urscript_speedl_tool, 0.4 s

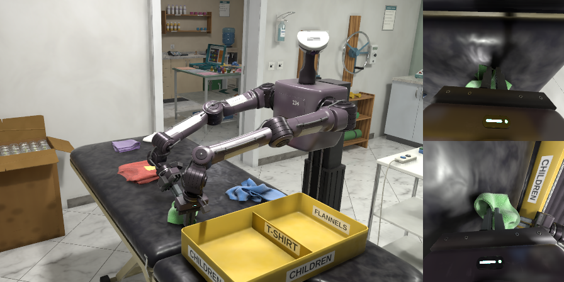R -115 708 1407, 53 65 -55, 54 -75 -38, 4. L -74 714 1233, -13 96 26, -89 0 -46, 9. Base. Camera 1576, 0 31 95, 100 -2 0

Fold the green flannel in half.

speedl(in_tool([-0.001, -0.003, -0.001, 0.00, 0.01, 0.00]), a=5) # right
rq_move(255) # right
speedl(in_tool([0.000, 0.000, 0.000, 0.00, 0.00, 0.00]), a=5) # left
rq_move(235) # left
set_base([0.000, 0.000, 0.000])
